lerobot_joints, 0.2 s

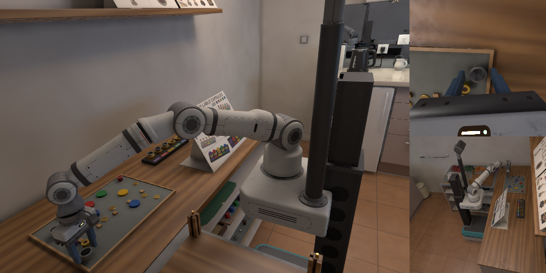R joints -55 65 47 0 68 49, 482 603 40, 0 0 -100, -11 99 0, 52. Torso joints 484. Base. Camera -135 900 625, 47 -79 -40, -87 -48 -8
{"j1.pos": -55.0, "j2.pos": 65.4, "j3.pos": 46.7, "j4.pos": 0.2, "j5.pos": 68.1, "j6.pos": 48.7, "grip.pos": 47, "t1.pos": 484.1, "forward.pos": 0.0, "left.pos": 0.0, "turn_left.pos": 0.0}

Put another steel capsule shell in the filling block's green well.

{"j1.pos": -55.0, "j2.pos": 65.4, "j3.pos": 46.7, "j4.pos": 0.2, "j5.pos": 68.0, "j6.pos": 48.6, "grip.pos": 28, "t1.pos": 484.1, "forward.pos": 0.0, "left.pos": 0.0, "turn_left.pos": 0.0}
